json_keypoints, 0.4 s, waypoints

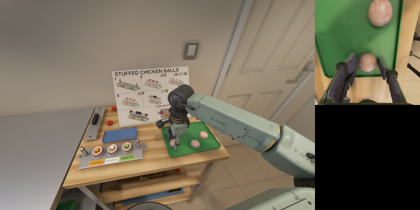R 542 -145 25, 0 0 -100, -100 1 0, 48. Base. Camera 242 -14 476, 79 -13 -60, -17 -99 0
{"arm": {"points": [542.5, -145.6, 144.7, 576.4, -145.5, 24.6, 508.3, -145.0, 24.7]}, "base": [0.0, 0.0, 0.000]}

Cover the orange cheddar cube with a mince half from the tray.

{"arm": {"points": [542.5, -145.5, 149.6, 571.7, -145.6, 29.6, 512.9, -145.0, 29.7]}, "base": [-0.4, -0.2, 0.000]}
